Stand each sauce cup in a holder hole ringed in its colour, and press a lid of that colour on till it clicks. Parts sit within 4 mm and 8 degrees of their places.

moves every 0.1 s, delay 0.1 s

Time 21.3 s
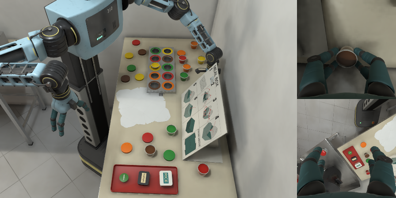C550 R432688388500600500554500584112t519434631i519566631m481566631r481434631e358644405 L591773511506600494502506600034t519525631i519474631m481472631r481527632e539675555

Li500504499m500507499r500493498
Li500505499r500493498
hold
hold
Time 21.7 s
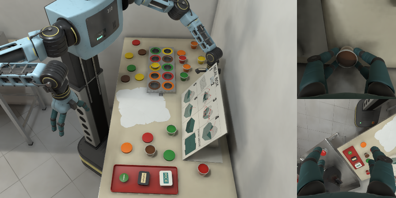C550 R432688388500600500554500584112t519434631i519566631m481566631r481434631e358644405 L591773511506600494502506600032t519524631i519475631m481474631r481526631e539675555

hold
Lm500506499
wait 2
Lt500497499i500506498m500507498
Lr500493498
hold
L499497501
L499493501
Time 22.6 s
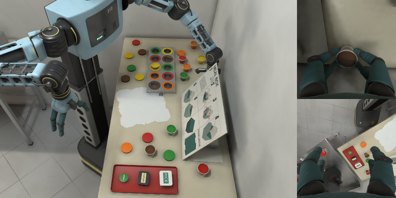C550 R432688388500600500554500584112t519434631i519566631m481566631r481434631e358644405 L591773511506600494502506600031t519524630i519476631m481474631r481526631e539675555

L499483501e504487507
L498470502
L490466511
L477471526t500496500i500506499m500507499r500491499
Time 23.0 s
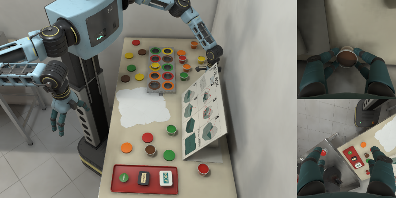C550 R432688388500600500554500584112t519434631i519566631m481566631r481434631e358644405 L591767511506600494502506600031t519524630i519476630m481474631r481526631e540671558

L465481539501500501500m500508498r500491498
L458490546502500502500t500496499
L455497549503500503500
L455500549503500504500i500507498
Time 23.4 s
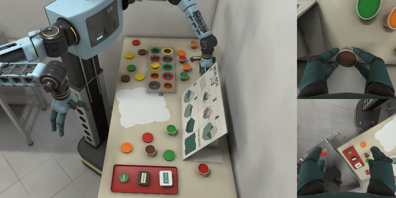C550 R432688388500600500554500584112t519434631i519566631m481566631r481434631e358644405 L581759523506600495502505600031t519523631i519476631m481474631r481525631e537663575

L455500549503500504500
L456500549503500504500
L455500549503500503500
L455500549
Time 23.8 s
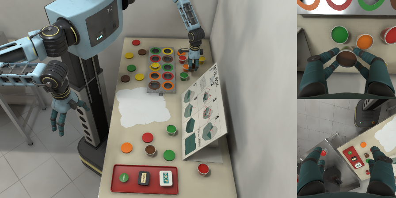C550 R432688388500600500554500584112t519434631i519566631m481566631r481434631e358644405 L565759540503600498502502600031t519523630i519476631m481474631r481525631e528658591

L454500549
L453500548
L453501546
Re499500500 L452503545e464482523
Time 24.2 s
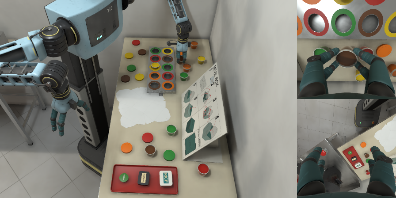C550 R432688388500600500554500584112t519434631i519566631m481566631r481434631e359644404 L549759557501600500502500600031t519523630i519476631m481475631r481525631e516652603

L459506538500500501500
L470512527
L482514516
L492512507
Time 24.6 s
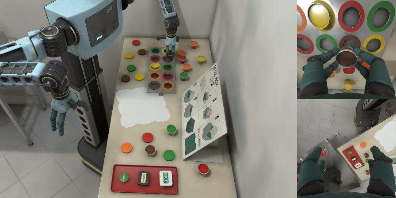C550 R432688388500600500554500584112t519434631i519566631m481566631r481434631e359644404 L533761571501600499502501600031t519523630i519476631m481475631r481525631e505646609

L498507502
L500503501
hold
L499500500
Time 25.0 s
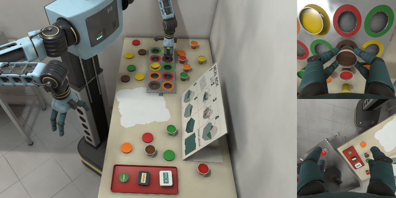C550 R432688388500600500554500584112t519434631i519566631m481566631r481434631e359644404 L532765573501600500502500600031t519523630i519476631m481475631r481525631e506647609

hold
hold
L499508500
L498515500
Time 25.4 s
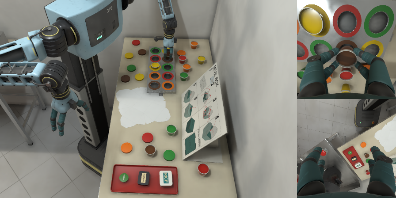C550 R432688388500600500554500584112t519434631i519566631m481566631r481434631e359644404 L531765573501600500502500600031t519523630i519476631m481475631r481525631e507647608

L498517500
L498514501
L499508500
hold
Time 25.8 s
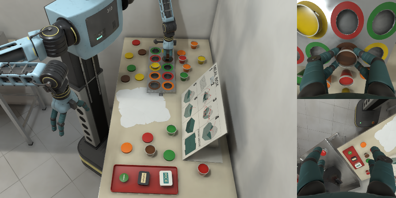C550 R432688388500600500554500584112t519434631i519566631m481566631r481434631e359644405 L531770573500600500502500600031t519523630i519476631m481475631r481525631e510650606

hold
hold
hold
L499501500t500497500i500505499m500506499r500494499
Lt500499500i500502500m500502500r500498500
